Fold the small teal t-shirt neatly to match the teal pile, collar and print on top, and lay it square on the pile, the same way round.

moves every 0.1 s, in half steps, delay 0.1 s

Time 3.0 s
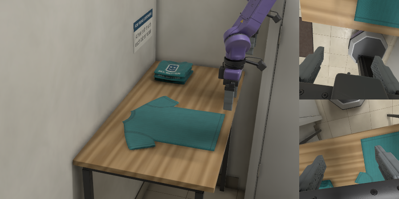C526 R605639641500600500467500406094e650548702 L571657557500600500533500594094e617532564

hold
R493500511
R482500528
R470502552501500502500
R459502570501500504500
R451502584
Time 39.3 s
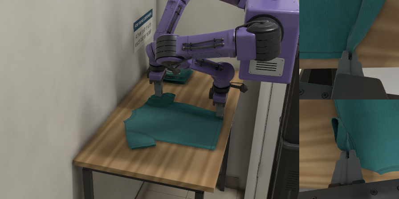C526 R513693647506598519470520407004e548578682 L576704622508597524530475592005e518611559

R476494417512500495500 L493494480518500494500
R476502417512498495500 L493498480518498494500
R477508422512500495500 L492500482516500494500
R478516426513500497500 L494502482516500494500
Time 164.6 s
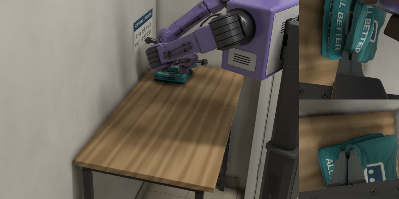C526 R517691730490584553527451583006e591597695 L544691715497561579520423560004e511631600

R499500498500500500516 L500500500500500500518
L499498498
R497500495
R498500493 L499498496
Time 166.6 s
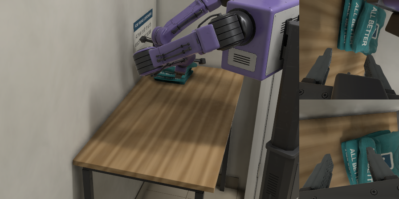C526 R512683714492584554527450582064e587591690 L539683695498564577521425563064e500628581

R509410488502502494510 L503410410488506499510
R511414490e513446505 L504414414488506499500
R510422494501502496504e517452506 L502420420490504499504
R509436496501504496500e513466505 L503434433490504499500
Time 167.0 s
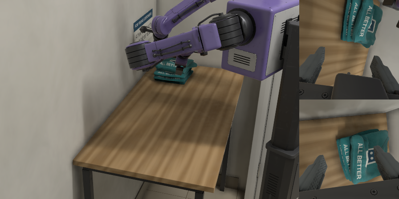C526 R514668712495584555526448581094e589580690 L539668680501569573522429567094e492617570

R509448498 L502448445
R506466500 L501466463494502498500
R502482499
hold
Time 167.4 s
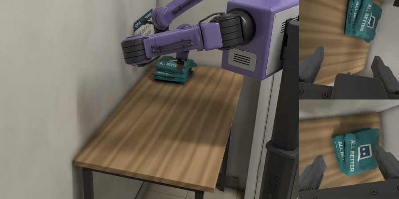C526 R515661711497584555527448581094e590576691 L539660672502571570523431569094e491612565

hold
hold
hold
R507504514496500501495
R513506530493500502488
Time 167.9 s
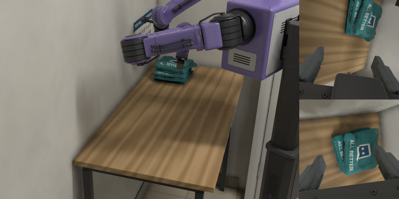C526 R515660711497584555527448581094e591576691 L539659671502572570523432569094e491611564

R519510546489500503500
R522514557484500504491
R525518562482500506500
R527522565480500507490
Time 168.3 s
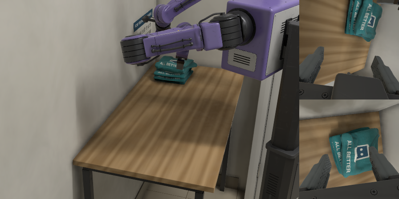C526 R517661717496586551528452583073e594576695 L539659671502572570523432569094e491611564

R526526567480500507500
R526532567478500507489 L500500500
R527538565478500507500
R525542562477500509489e544544546
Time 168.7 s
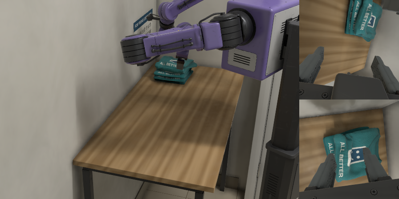C526 R521666728493591540529464589052e602580704 L539659671502572570523432569094e491611564

R522546557475500508500
R520550551475500510490
R518552544475500508500
R515556537477500509491
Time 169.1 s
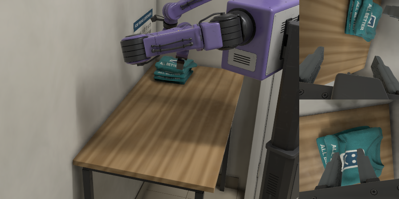C526 R524672735489595529530475592031e606586709 L539659671502572570523432569094e491611564

R511556530477500509500
R510556523479500509493
R508554517480500507500
R505552512482500506495
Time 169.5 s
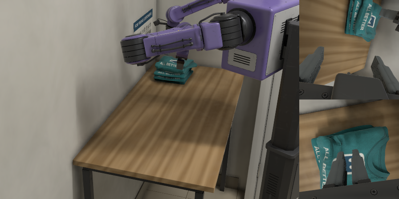C526 R526681741484597516531490594015e609595712 L539659671502572570523432569094e491611564

R502548507484500506500
R501540504486500505500
R499528502
hold
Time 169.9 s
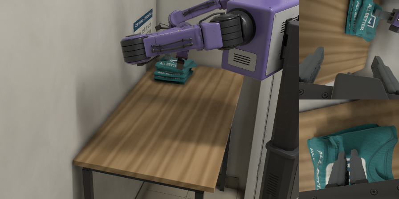C526 R527688742482598507531499595010e609601711 L539659671502572570523432569094e491611564

hold
hold
hold
hold
hold
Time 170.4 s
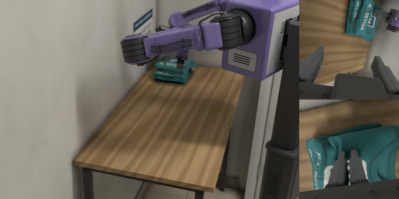C526 R527690742481598506531500595010e609602711 L539659671502572570523432569094e491611564

R500502500
hold
R500504500
R500504500
R500506500
hold
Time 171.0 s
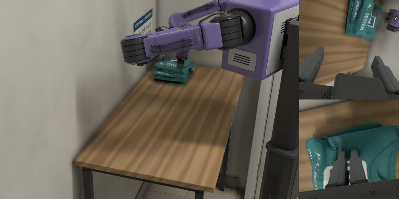C526 R527690742481598506531500595010e609603711 L539659671502572570523432569094e491611564

R500504500
R500504500
R500506500
hold
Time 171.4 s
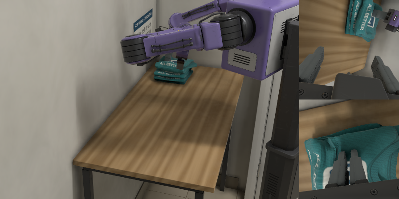C526 R527691742481598506531500595010e608603711 L539659671502572570523432569094e491611564

R498506499
hold
R498504499
hold
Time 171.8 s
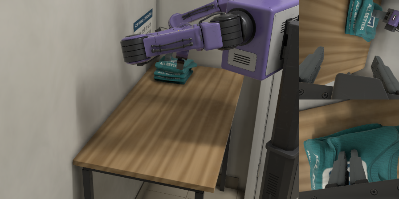C526 R527692742481598506531500595010e608604710 L539659671502572570523432569094e491611564

hold
R500502500
hold
R500504500
R500504500
